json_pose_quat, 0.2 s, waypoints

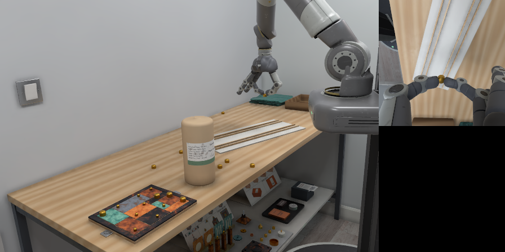R 326 -428 172, 0 -1 -100, 89 -45 0, 9, tips 0 -18 158, 30 116 164, 0 14 160, -30 115 165. Base. Camera 268 1203 510, 24 -93 -28, -97 -23 -5
{"arm": {"position": [0.326, -0.428, 0.172], "rotation": [0.004, 0.852, 0.523, -0.001], "gripper": 0.009, "thumb": [0.000, -0.018, 0.158], "index": [0.030, 0.116, 0.164], "middle": [0.000, 0.014, 0.160], "ring": [-0.030, 0.115, 0.165]}, "base": [0.000, 0.000, 0.000]}

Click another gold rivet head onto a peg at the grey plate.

{"arm": {"position": [0.366, -0.380, 0.193], "rotation": [-0.001, 0.852, 0.523, 0.000], "gripper": 0.006, "thumb": [0.000, -0.016, 0.157], "middle": [0.000, 0.013, 0.159], "ring": [-0.030, 0.119, 0.162]}}
